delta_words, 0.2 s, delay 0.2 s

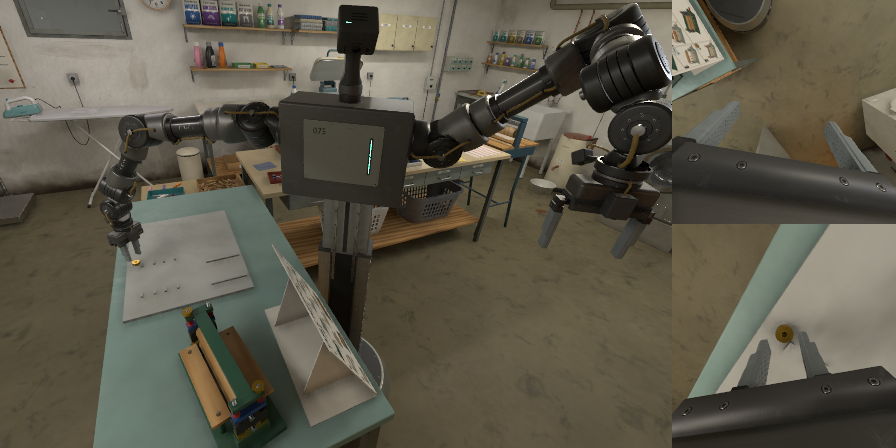R -741 787 1009, 0 100 0, 26 0 96, 37. L 448 312 474, 0 100 0, 98 0 -20, 110. Base. Camera 1668, 2 52 85, 100 -5 0

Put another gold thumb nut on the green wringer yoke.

R right 1 down 15 tipaway 0 L right 0
